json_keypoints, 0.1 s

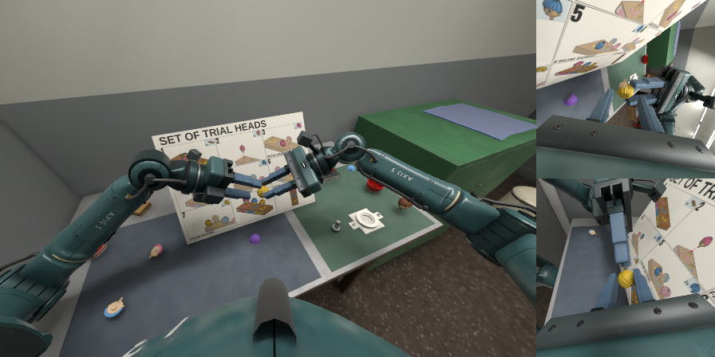R 435 12 160, -12 87 -48, 92 28 27, 28. L 424 52 164, 30 -80 -52, -7 -57 82, 43. Base. Camera 113 2 473, 75 2 -66, 2 -100 0
{"right": {"points": [449.7, -91.8, 217.6, 412.9, 5.6, 153.4, 456.8, 19.1, 166.2]}, "left": {"points": [387.9, 147.6, 227.0, 422.1, 34.3, 189.9, 426.5, 69.7, 138.5]}, "base": [0.0, 0.0, 0.000]}

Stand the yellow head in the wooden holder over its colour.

{"right": {"points": [450.0, -92.0, 217.7, 415.7, 6.2, 154.3, 454.4, 18.0, 165.6]}, "left": {"points": [393.2, 133.6, 217.1, 427.4, 20.4, 179.9, 431.9, 55.9, 128.5]}}
